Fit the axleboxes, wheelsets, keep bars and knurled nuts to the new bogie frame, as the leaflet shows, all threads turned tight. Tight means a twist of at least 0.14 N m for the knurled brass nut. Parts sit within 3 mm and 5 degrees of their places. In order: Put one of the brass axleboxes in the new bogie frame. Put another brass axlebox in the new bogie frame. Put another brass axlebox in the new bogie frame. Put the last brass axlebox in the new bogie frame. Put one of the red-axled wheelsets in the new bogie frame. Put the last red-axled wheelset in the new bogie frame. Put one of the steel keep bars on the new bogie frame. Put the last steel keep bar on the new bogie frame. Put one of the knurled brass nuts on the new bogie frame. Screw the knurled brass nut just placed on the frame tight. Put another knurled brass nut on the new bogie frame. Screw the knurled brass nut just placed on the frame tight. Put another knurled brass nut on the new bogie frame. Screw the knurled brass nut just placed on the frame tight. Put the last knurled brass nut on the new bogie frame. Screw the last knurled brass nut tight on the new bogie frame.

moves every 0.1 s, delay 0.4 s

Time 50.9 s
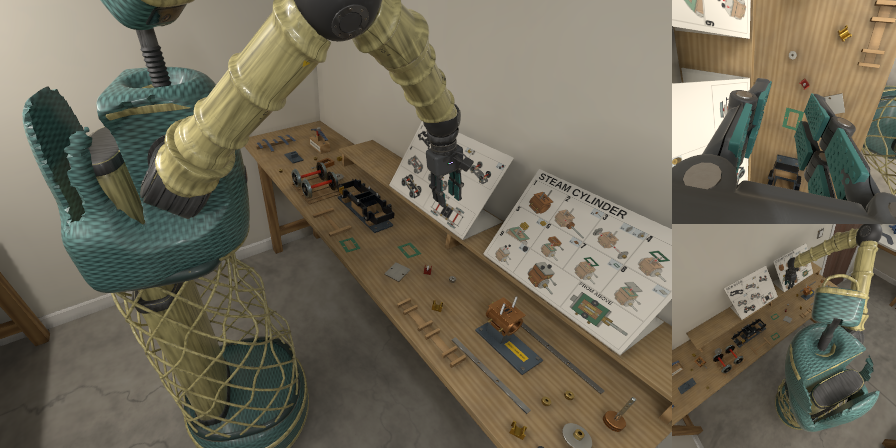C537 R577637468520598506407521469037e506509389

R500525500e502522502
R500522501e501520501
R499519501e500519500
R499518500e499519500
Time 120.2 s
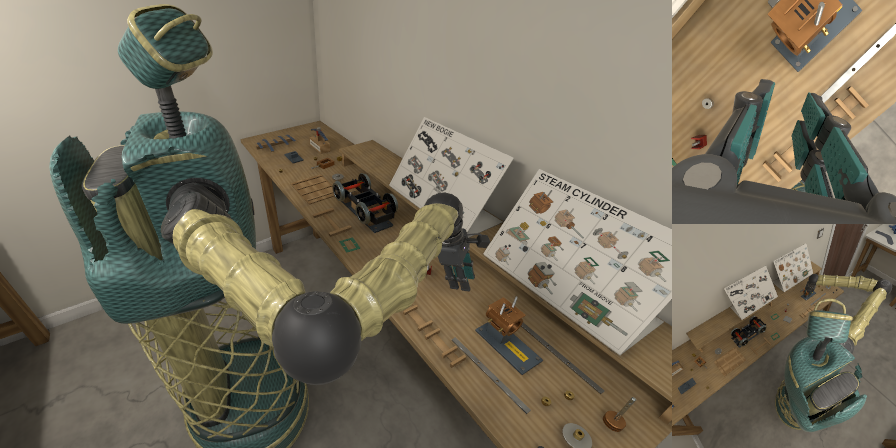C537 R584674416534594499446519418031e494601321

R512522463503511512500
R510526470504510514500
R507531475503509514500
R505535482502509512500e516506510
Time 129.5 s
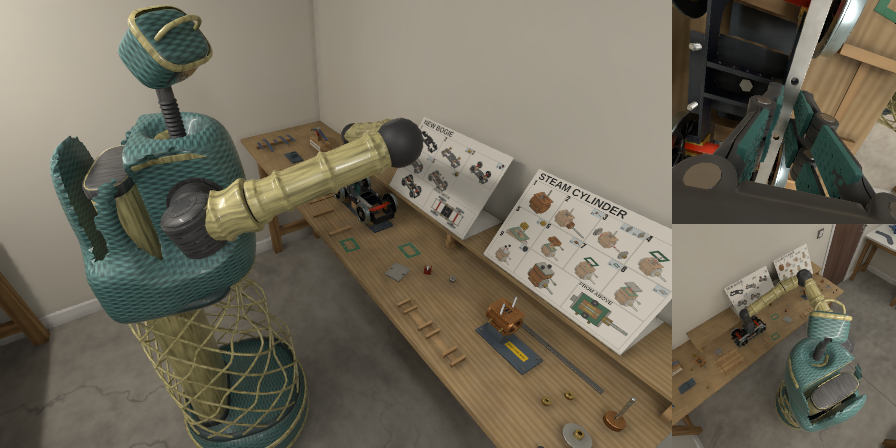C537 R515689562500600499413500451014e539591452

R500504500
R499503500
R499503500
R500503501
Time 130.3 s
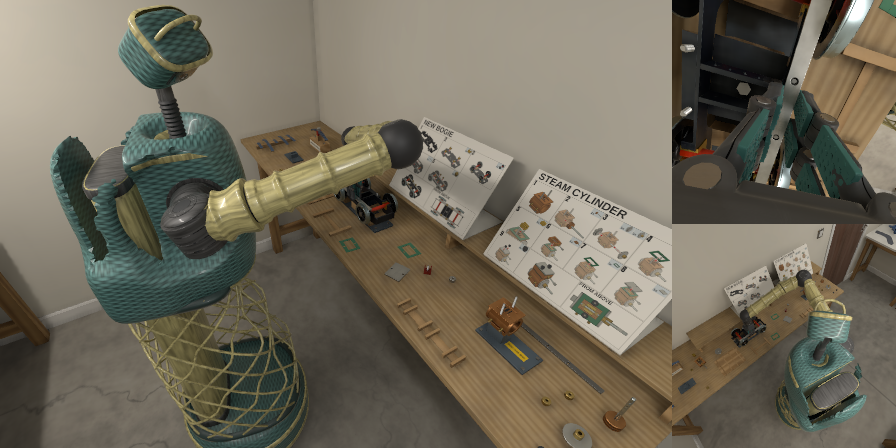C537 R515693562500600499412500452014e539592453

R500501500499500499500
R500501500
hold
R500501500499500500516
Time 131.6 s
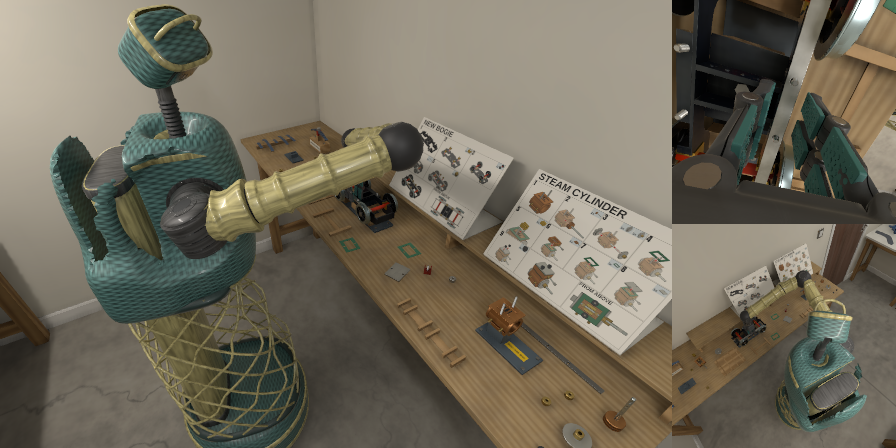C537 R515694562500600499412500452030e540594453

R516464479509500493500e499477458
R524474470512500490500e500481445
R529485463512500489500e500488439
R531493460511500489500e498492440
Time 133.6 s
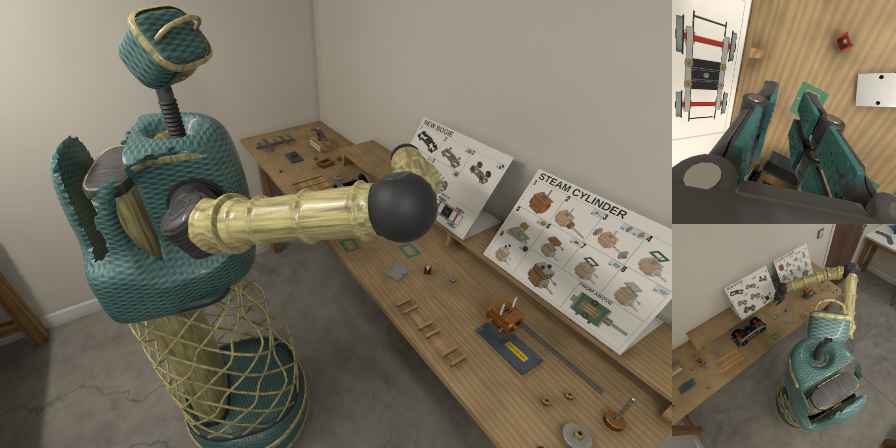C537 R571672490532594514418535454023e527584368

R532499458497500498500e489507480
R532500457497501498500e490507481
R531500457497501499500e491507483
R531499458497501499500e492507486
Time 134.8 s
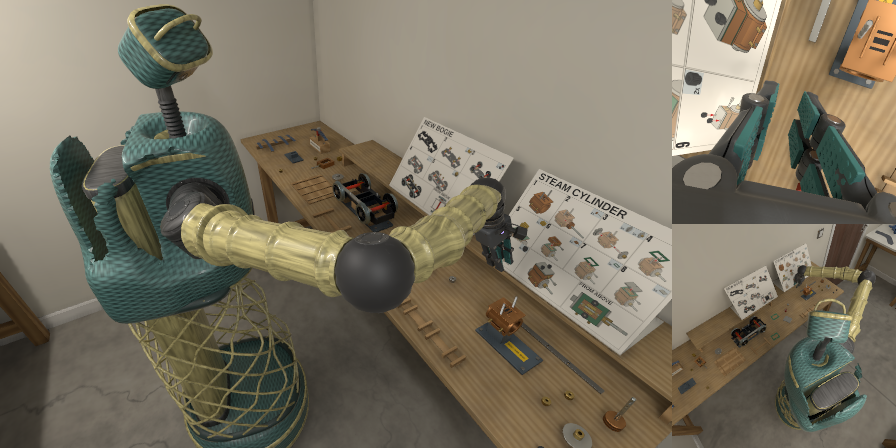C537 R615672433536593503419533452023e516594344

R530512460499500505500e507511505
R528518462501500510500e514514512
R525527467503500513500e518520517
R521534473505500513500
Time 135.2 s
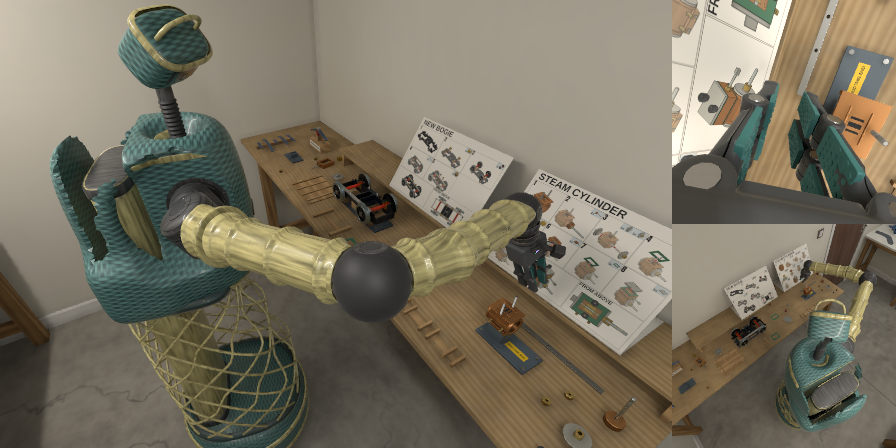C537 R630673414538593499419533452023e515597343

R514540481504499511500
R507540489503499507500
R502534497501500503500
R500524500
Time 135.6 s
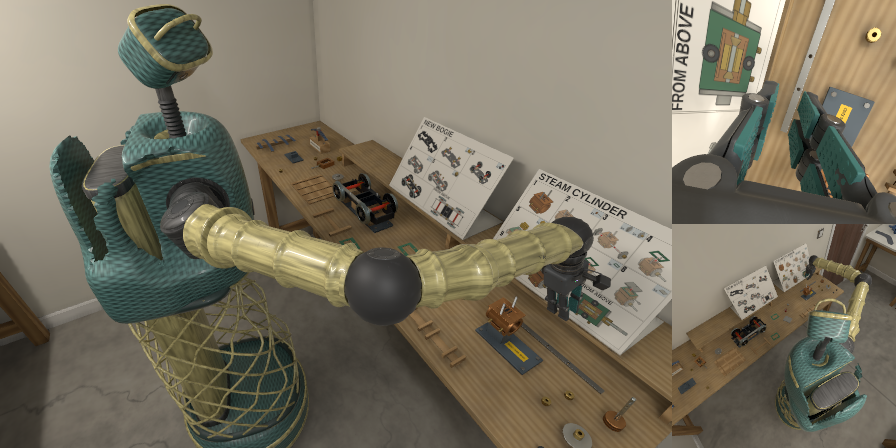C537 R642683398522598503415520452023e523606350

R499512503
R499503502
R499498501500500500500
hold
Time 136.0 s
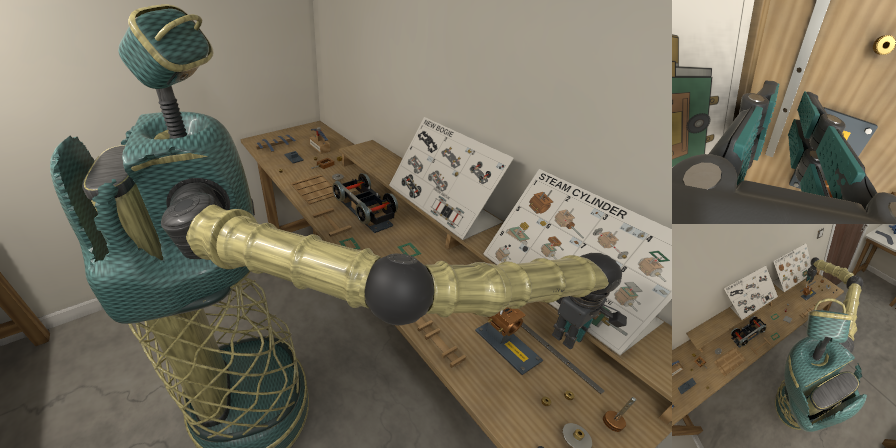C537 R646700394512599507413513452023e528613356

R500500501
R500509499e500508499
R499518498500501500500
R499523496
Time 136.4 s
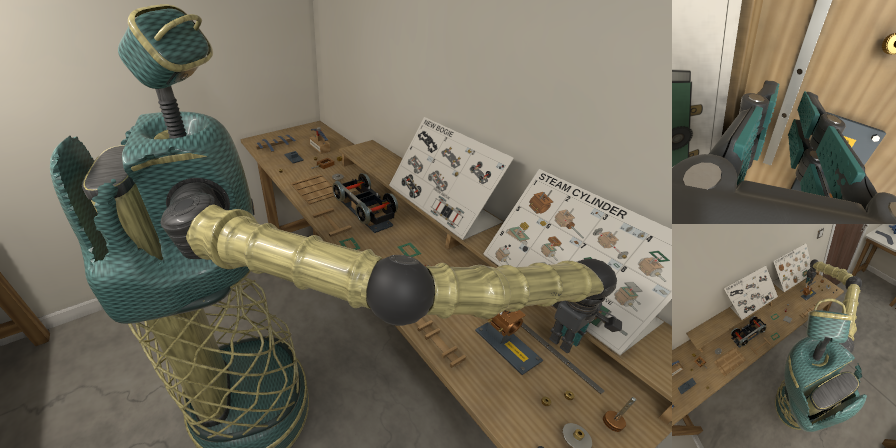C537 R646702394512599507413514452023e528613356

R500521499
R499517501
R498513501
R499506500
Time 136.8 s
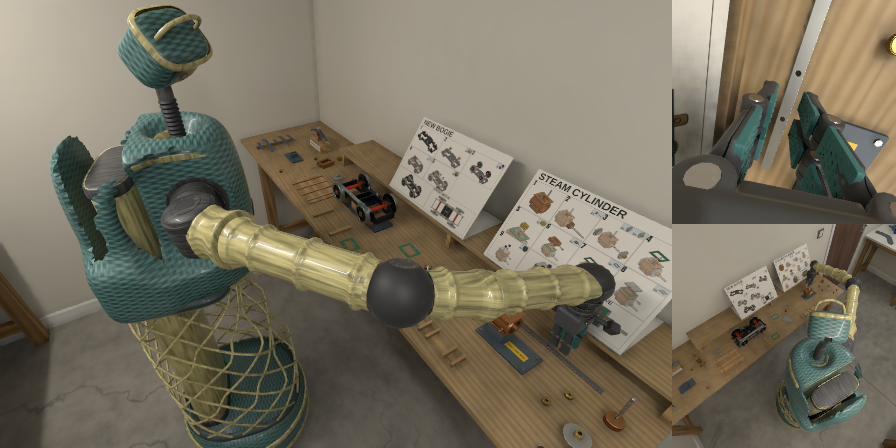C537 R645707393512599507413513453023e529617356

hold
hold
R499501499499500502500
R498501499497500504500
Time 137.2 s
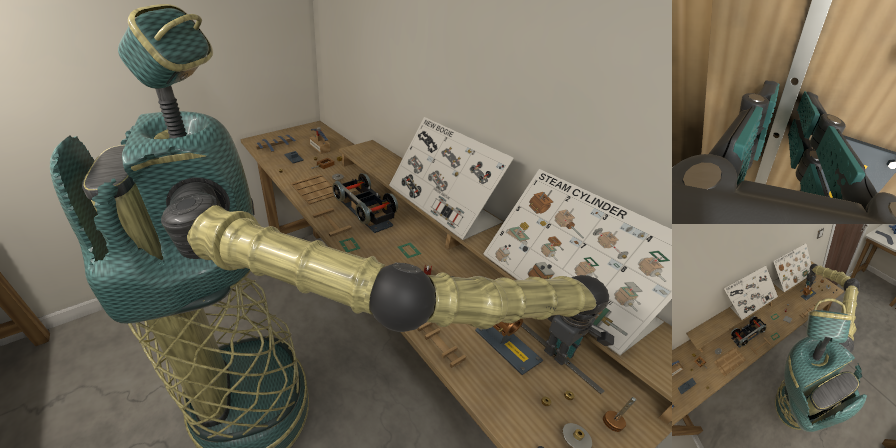C537 R645714393512599507413513453023e529619357

R496500498497500505500
R494500498497500505500
R493500497497500505500
R494499497497500505500
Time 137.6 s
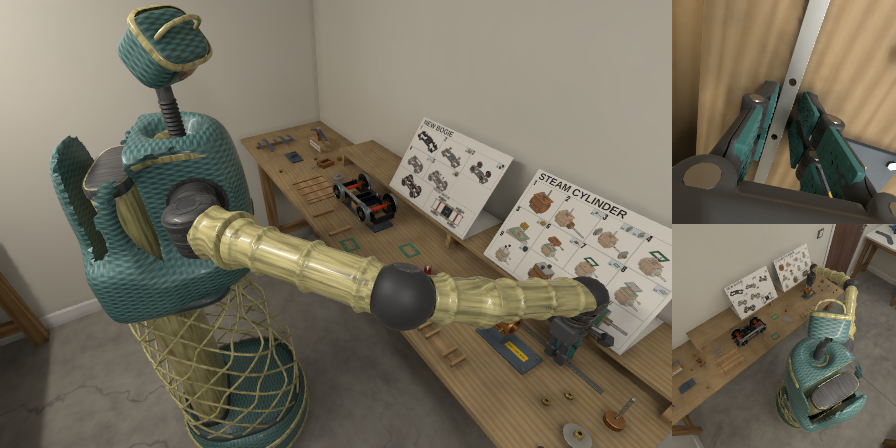C537 R645715393509599505412510453022e530619359

hold
R499499501499500501500
R499499502
hold
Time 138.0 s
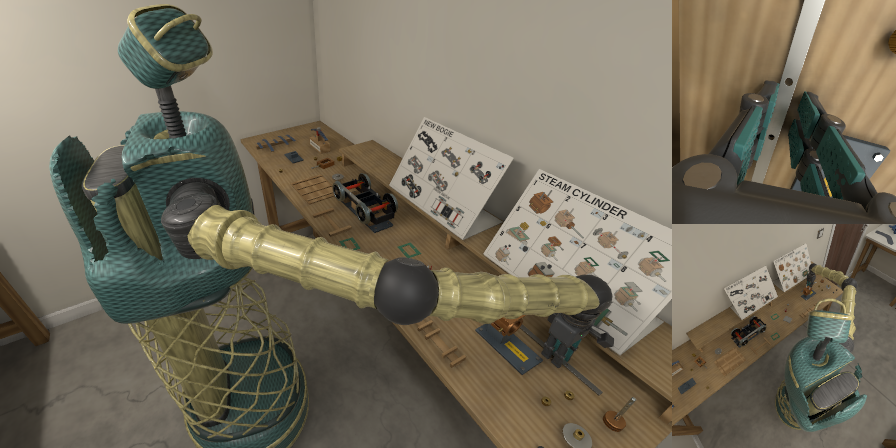C537 R643715391501600501412501453023e532619361

hold
hold
hold
R499499501
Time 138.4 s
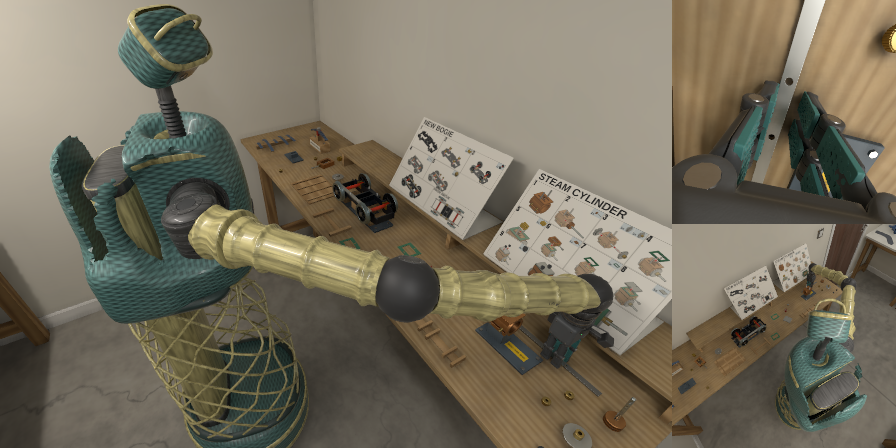C537 R642715391500600500412500453023e532619362

R499499500
hold
hold
hold
R499500501500500500477
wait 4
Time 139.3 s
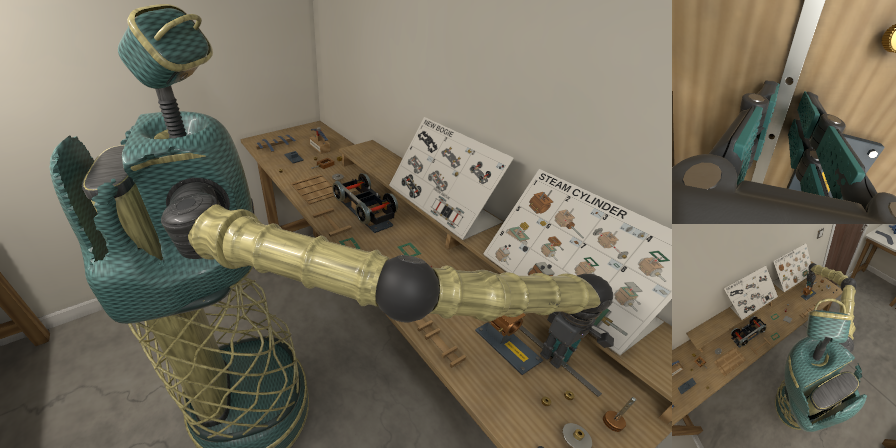C537 R642715391500600500412500453023e532619362

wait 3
R499487500e499497497
R499474501e496491494
R498462503502500497500e491482487
R497455508504500493500e485477479
R493452515506500489500e477478469
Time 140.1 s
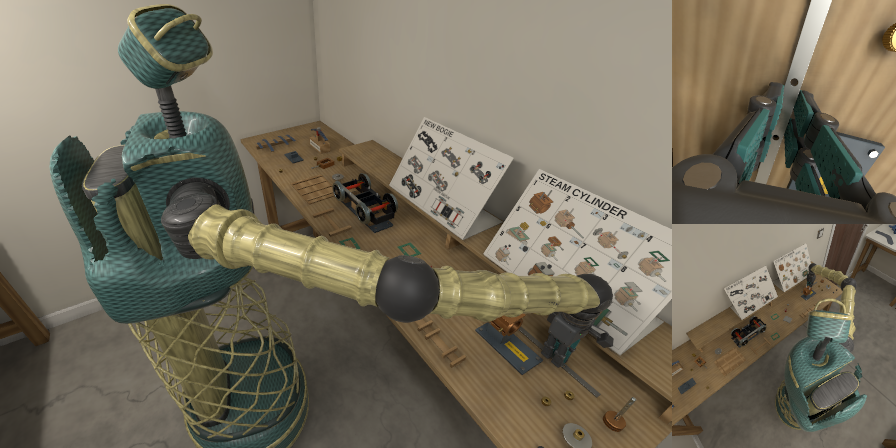C537 R642715391500600500412500453014e532619361

R489454521507500486500e472481464
R484461529508500486500e472485466
R480468537508500487500e476489472
R477477541505500491500e484491483
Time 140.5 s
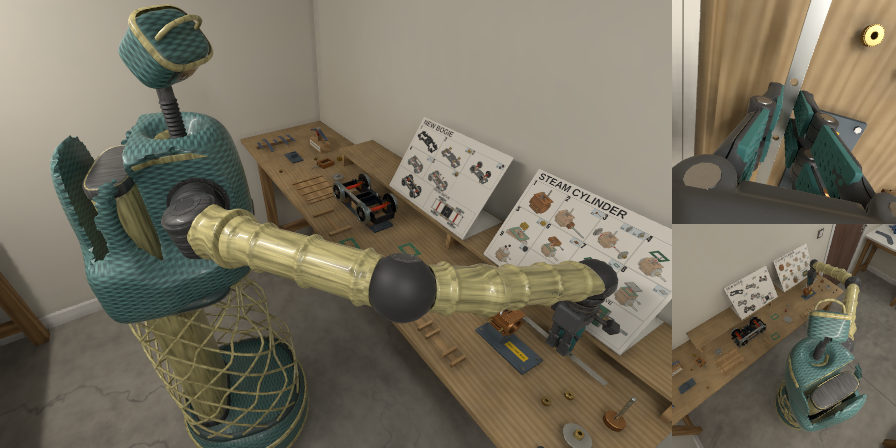C537 R641698394508600504412509453014e525610352

R475483543503500496500e492492493
R474490545e499490502
R474495546e503491506
R474497547500500500500e505493508
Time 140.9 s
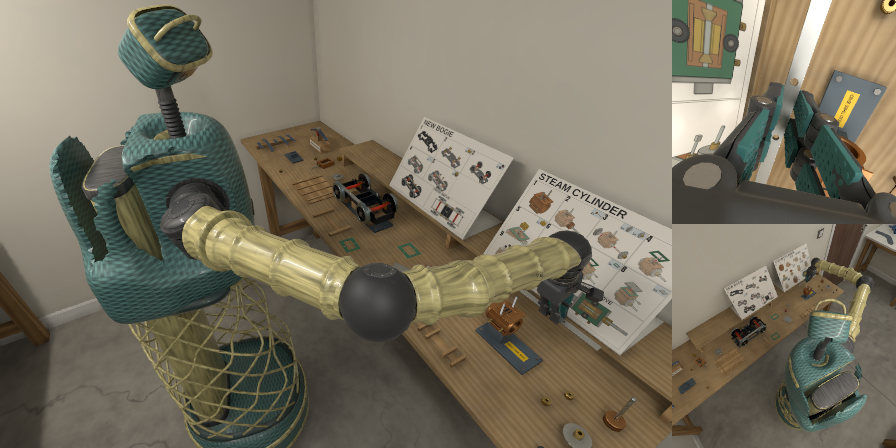C537 R634682407528595514416531455014e515604340

R474498547
R473500547501499500500
R473499548e509492514
R473499548e511493517
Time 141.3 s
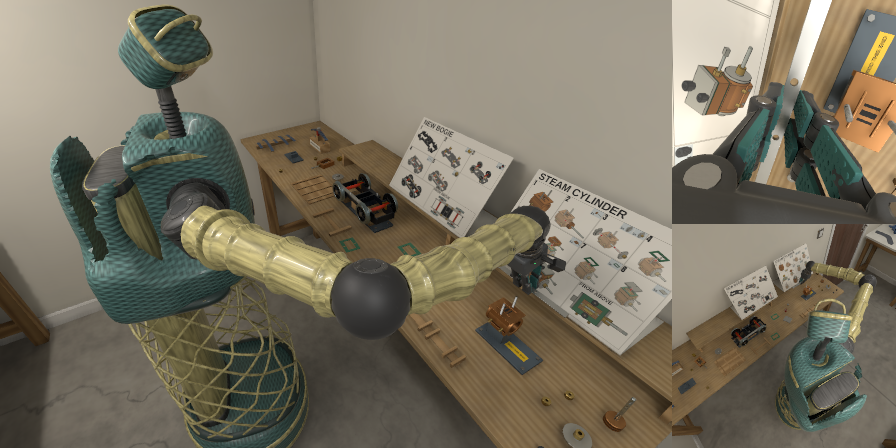C537 R622678427530594516417534456014e515600342

R474499547500500499500e511491519
R473499547e512491521
R473499547e513491523
R473500547e513490525
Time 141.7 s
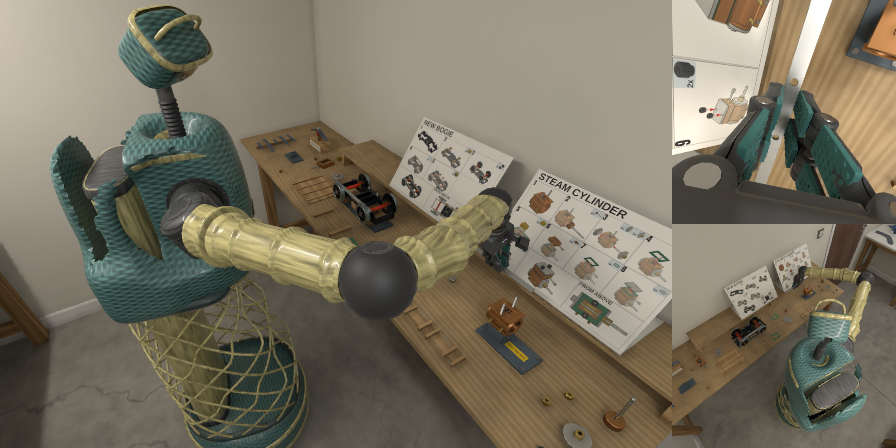C537 R610678447530594516417535456014e519596348

R473500547e513491526
R473499546e513491528
R473499546e513491530
R473499546e513491532
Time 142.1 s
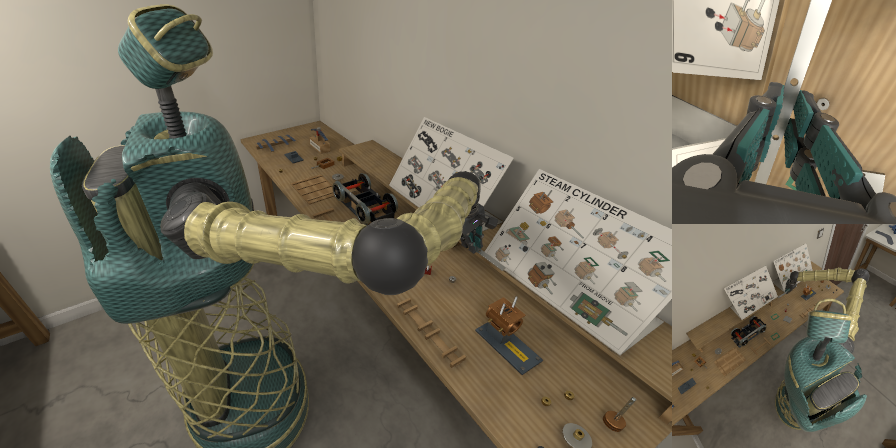C537 R598678468531594516418535456014e525591359

R473499547e512490533
R474499547501500499500e512492536
R474499546e511493537
R473499546e510493539
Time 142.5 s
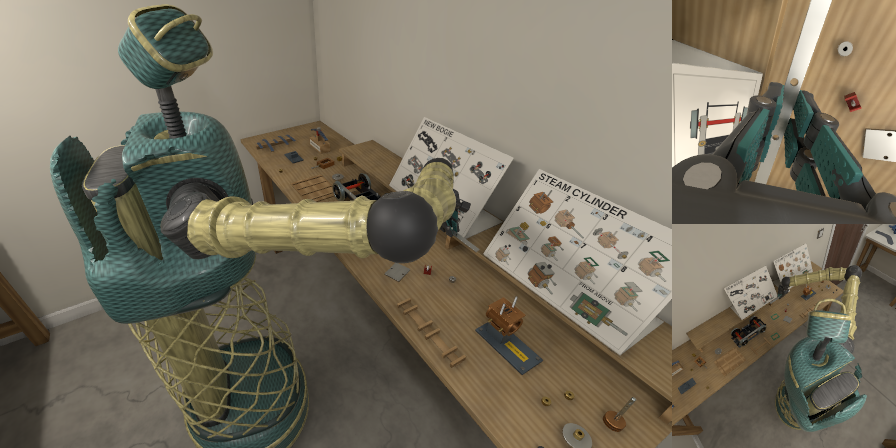C537 R586678488531594516417535456014e531587373

R473499546e509493541
R473499547e508493543
R474499546e507495544
R473500546500499501500e506496545
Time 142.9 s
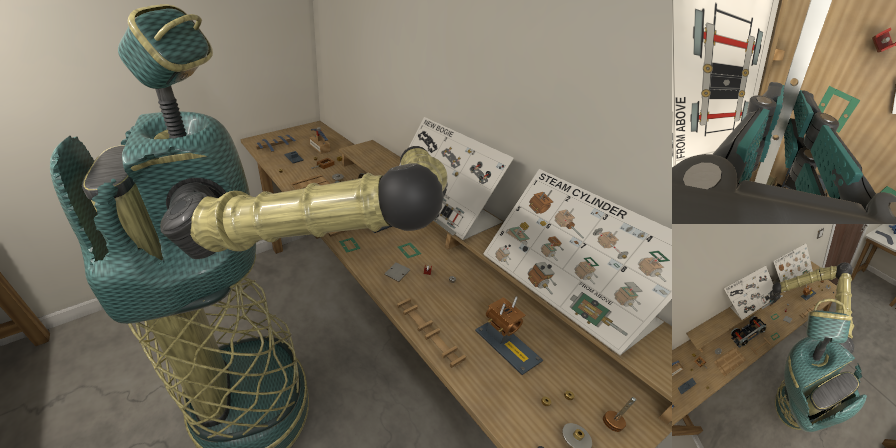C537 R574678508532593517418536456014e535584390

R473499546e504497545
R473499546499500502500e503499547
R473500546498500505500e502502548
R473500545496500509500e501505549
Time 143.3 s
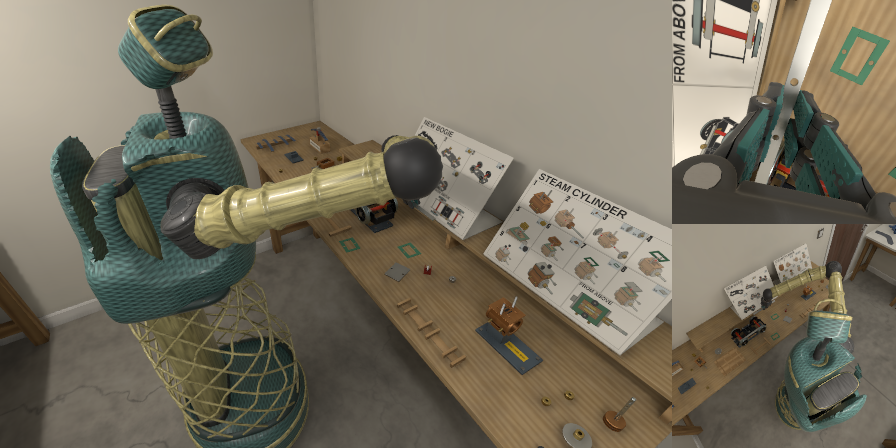C537 R562678529531594516418535456014e538581410

R473500544493500513500e501512551
R474500544492500515500e500516551
R474503543493500515500e499519550
R479512535495500511500e499521542
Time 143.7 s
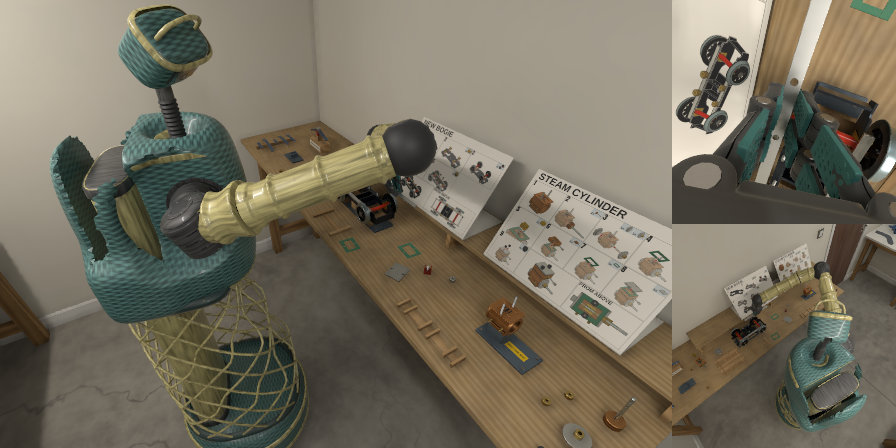C537 R549678549525596514416529455014e539582432

R485522525497500507500e499521531
R492526513e500517518
R498522503e502513507
R500512499
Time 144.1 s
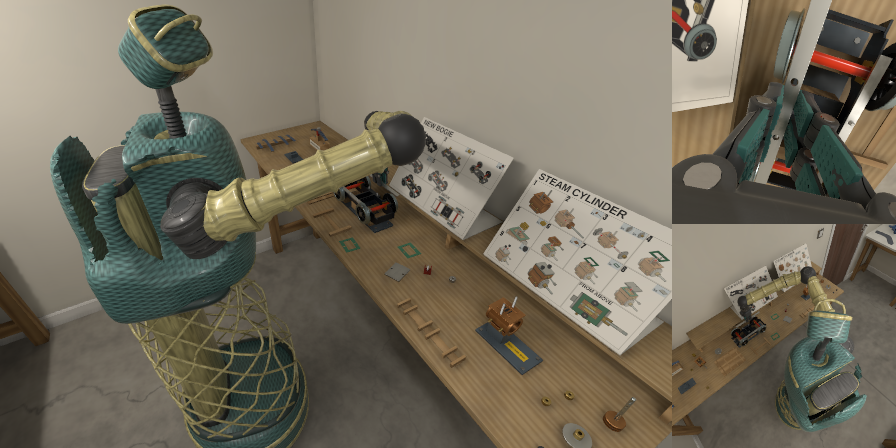C537 R538679568504600502412505453014e538590453

R499503499
hold
hold
R501499500
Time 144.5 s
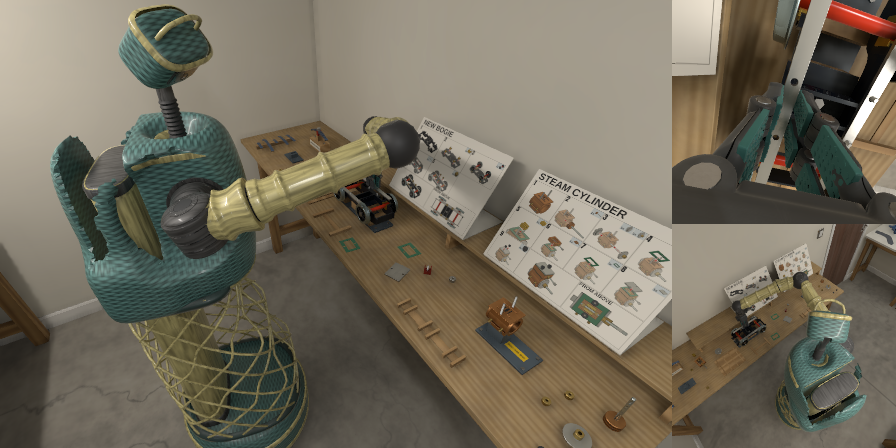C537 R535689573500600500412500453014e539596458

hold
R500500500
R499501501499499500500
hold
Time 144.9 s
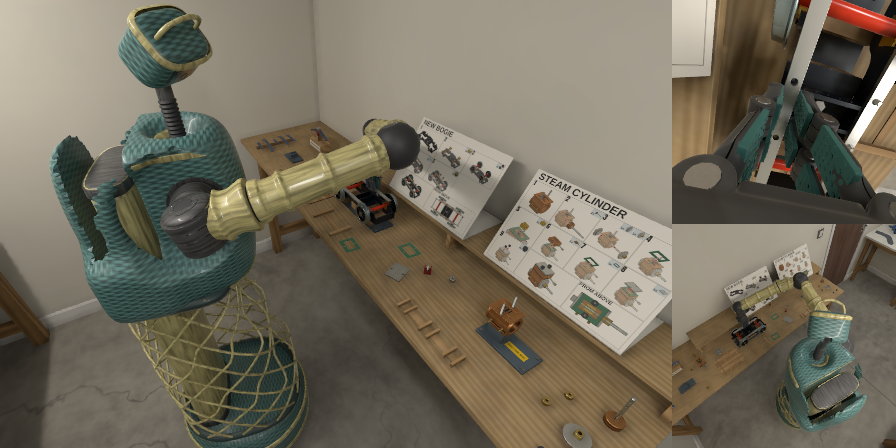C537 R535689573500600500412500453014e539596458

hold
hold
R500500500
R500501500
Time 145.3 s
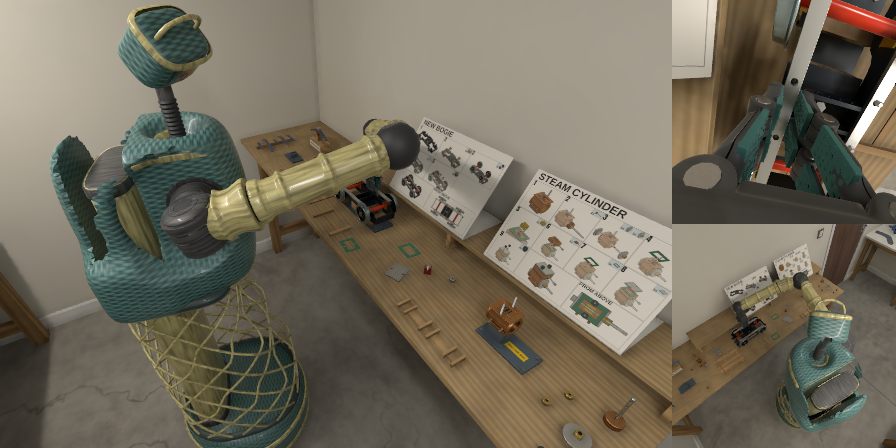C537 R535690573500600500412500452014e539596459

R500502500
R499502500
R499503500
R500503500
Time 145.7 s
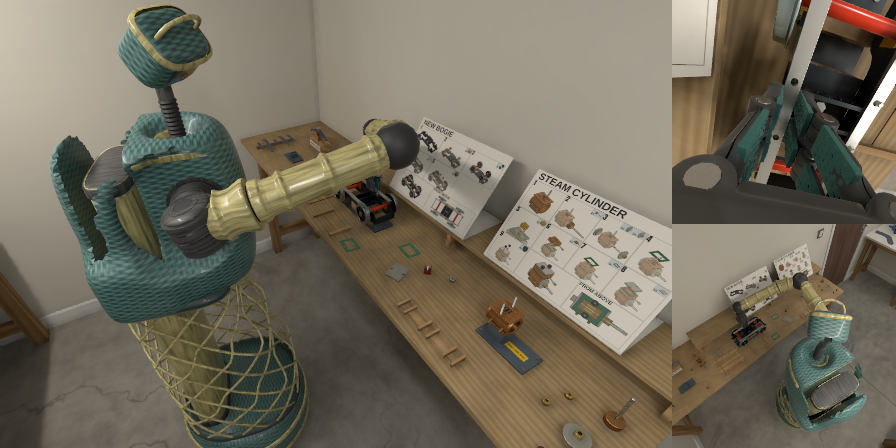C537 R535690573500600500412500452014e539596459

R500504500
R500505500
R499505501
R499504500
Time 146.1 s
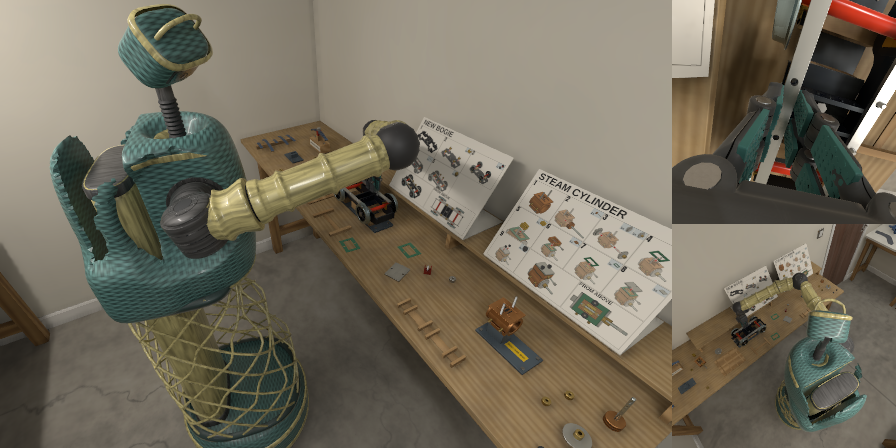C537 R535691573500600500412500452014e539597459

hold
R499501501
hold
hold
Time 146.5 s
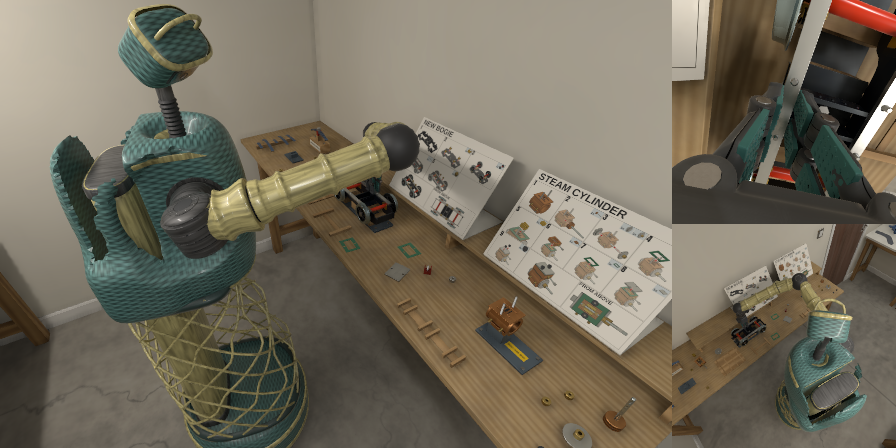C537 R535694573500600499412500452014e539598460

R499500501499500499516
hold
hold
R500500500500500500500
R501500499
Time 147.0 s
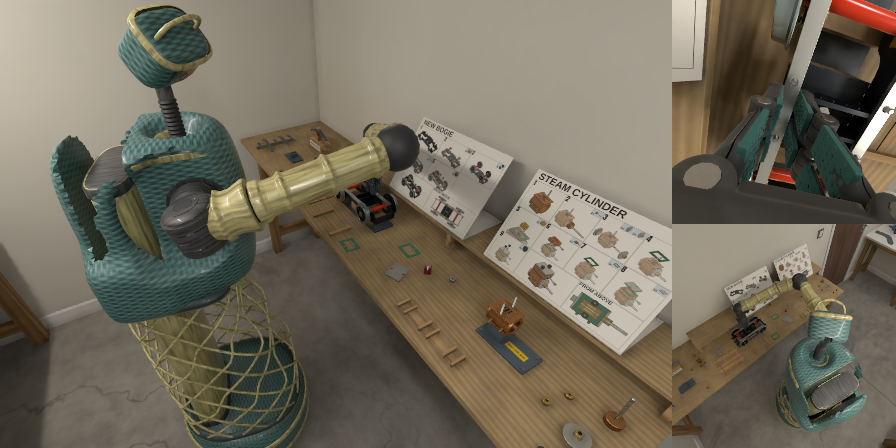C537 R535694573500600500412500452014e539597460

hold
hold
hold
R500489500500500500497e500497497
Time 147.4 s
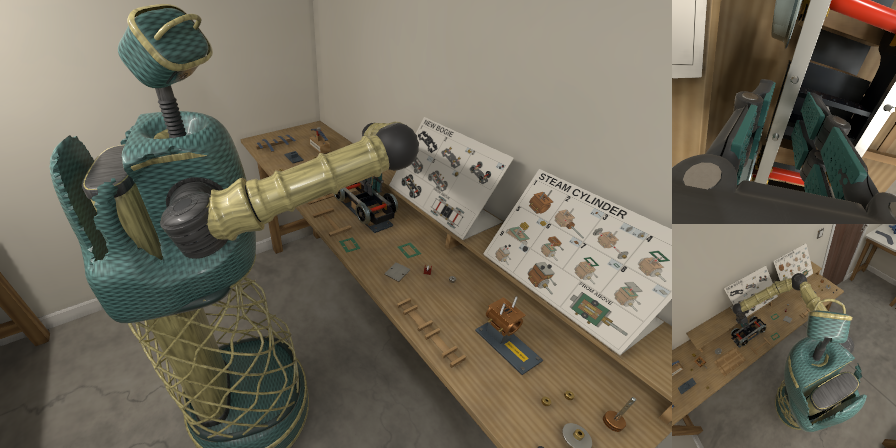C537 R535694573500600499412500452030e539597460

R500476499e499490494
R502465495502500498500e498480487
R504460489504499496500e499475476
R509466477508499493500e501475459
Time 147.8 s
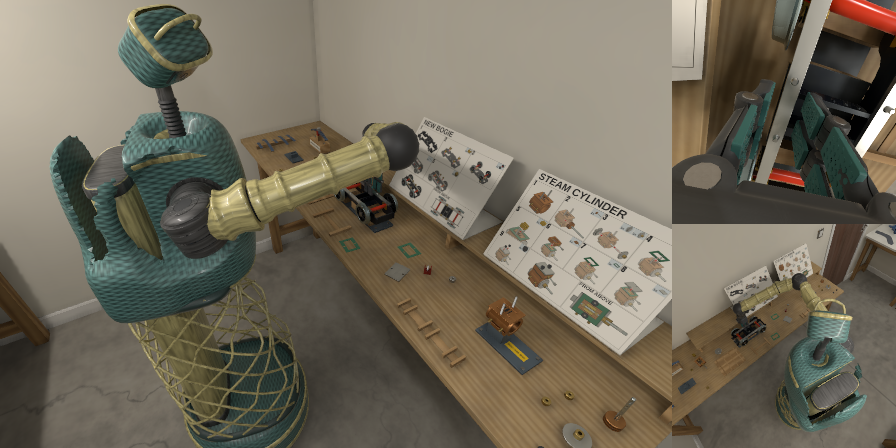C537 R535694573500600499412500452030e539597459

R516476466511499490500e502477445
R518486458512499489500e502482439
R519493455511499488500e500487438
R519498454507499490500e498492443
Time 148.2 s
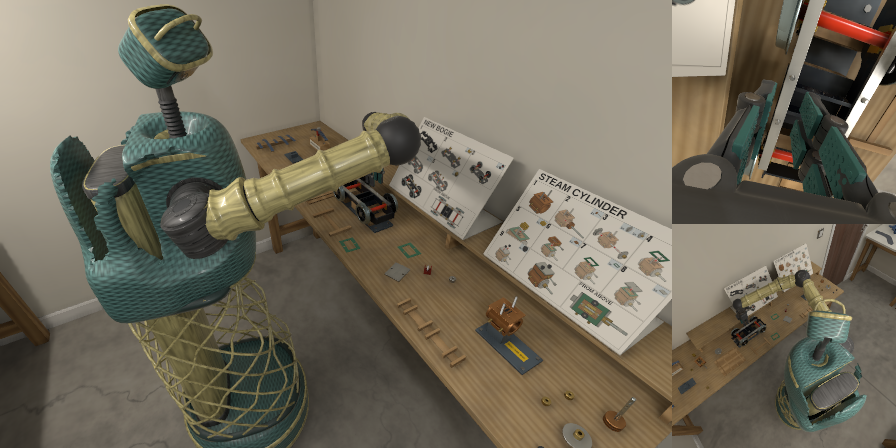C537 R536678569505600505413507451027e539587448

R519500453503500493500e497496448
R520500451500500496500e496498452
R520500450498500498500e494498455
R520500450497500499500e493500457
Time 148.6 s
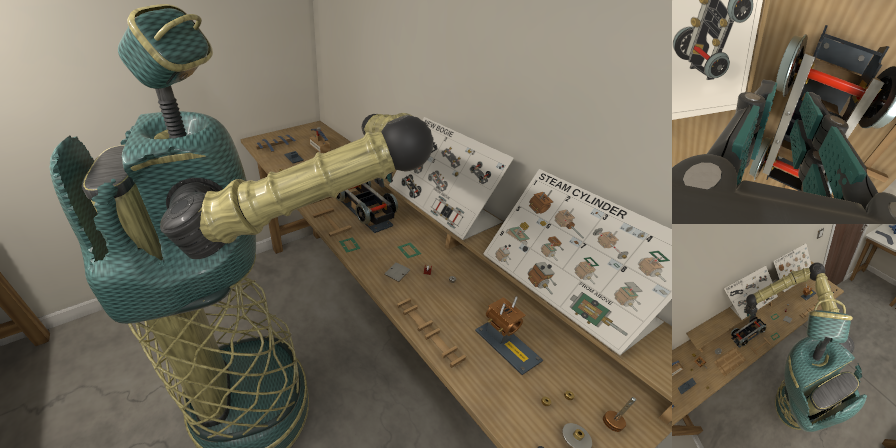C537 R545673551522595522417530453027e539581422

R520499452496500499500e492501459
R520500452496500498500e490500460
R519500452496500498500e489501460
R520500451496500499500e488503460
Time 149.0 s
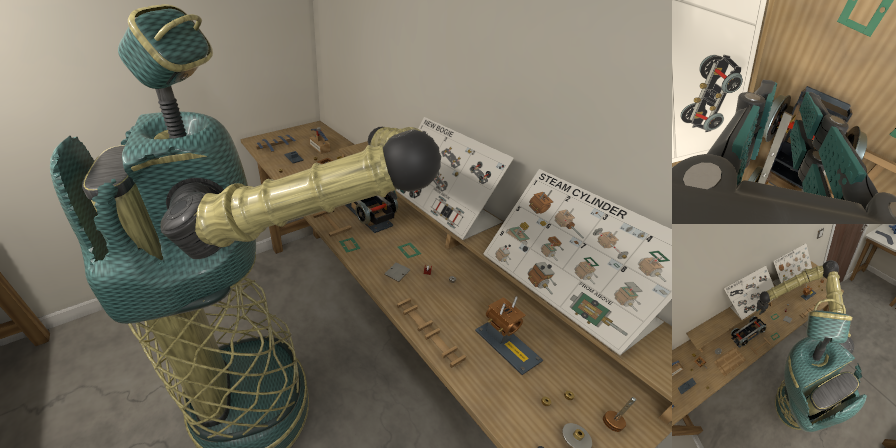C537 R554673529528593522419535453027e537580400

R520499451496500499500e487503461
R519500451496500499500e486504462
R519500452496500499500e485505463
R519500452496500499500e484505465
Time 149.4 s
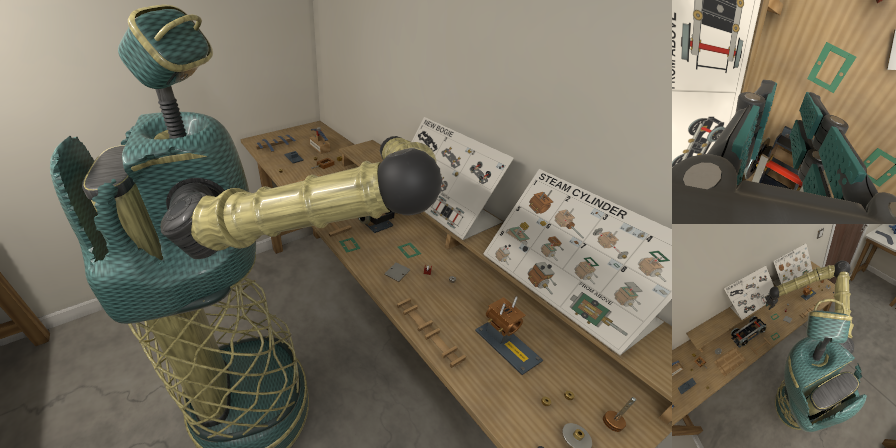C537 R563673507530594518420535451027e532581382

R519499452496500499500e483505466
R520499451496500498500e483506468
R520500451496500498500e482507468
R519499452497500499500e482508470
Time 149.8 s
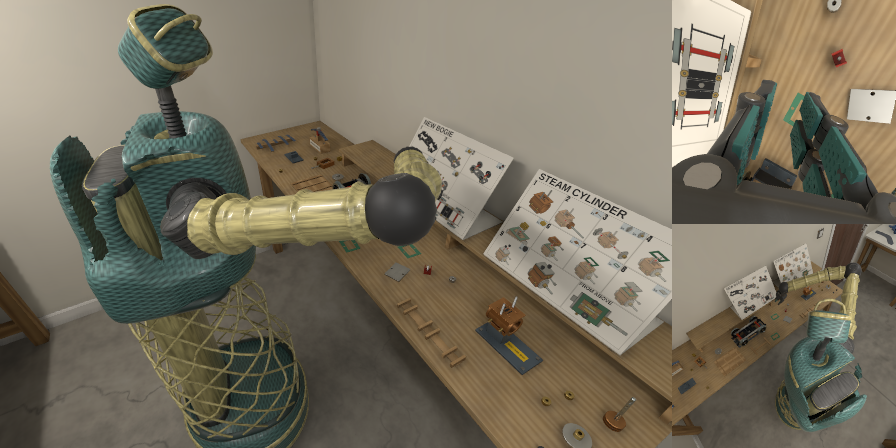C537 R572673486532594513421534449027e525584365

R519500452496500499500e482509471
R519500451496499499500e482509473
R519500452496500499500e482509474
R519499452496500499500e483509477
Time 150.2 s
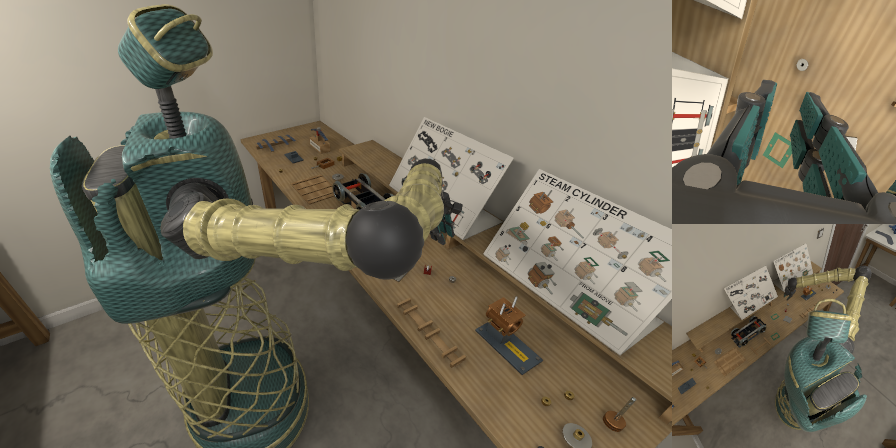C537 R581673464534594509422533447027e517587350

R520499452496500499500e483509478
R520499451496500500500e484509480
R519500451497500500500e484510481
R519500452497500499500e485509483
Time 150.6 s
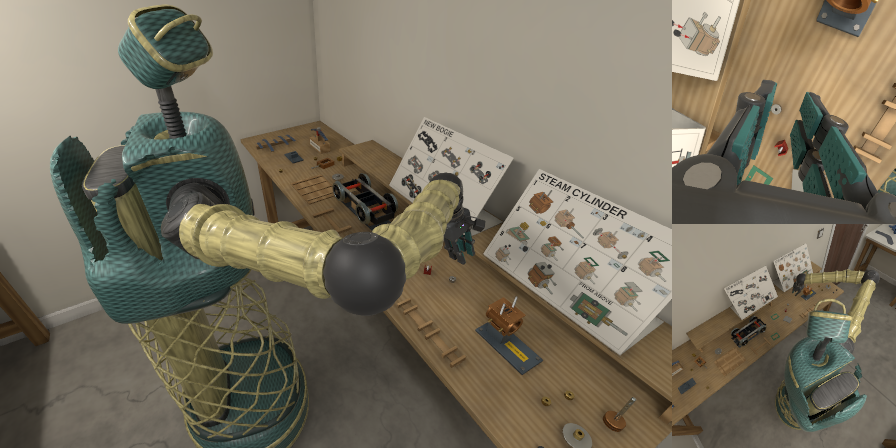C537 R590673442535594504423531445027e509592338

R519499452496500499500e486508485
R519499452496500499500e488509487
R519500452496500499500
R519501452
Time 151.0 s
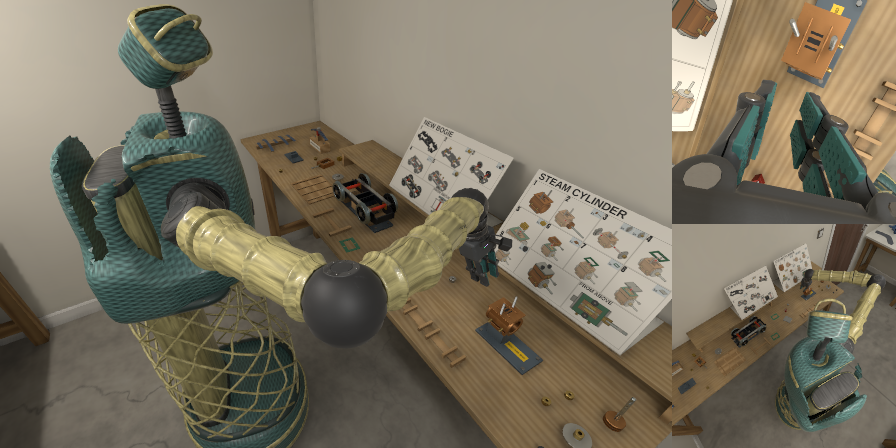C537 R600673420535594500423529443027e502596329

R519502453497500500500
R518505453497499501500e495508494
R518510454497499503500e498510496
R516517456499500508500
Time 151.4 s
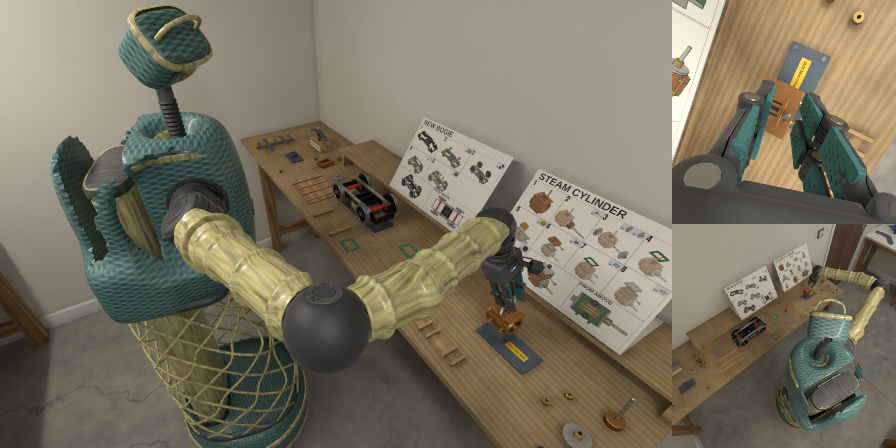C537 R609673398536593496424527441027e497599324

R515522461501500514500
R512528469503500517500
R509532477504500517500
R505536484503500514500e524514519
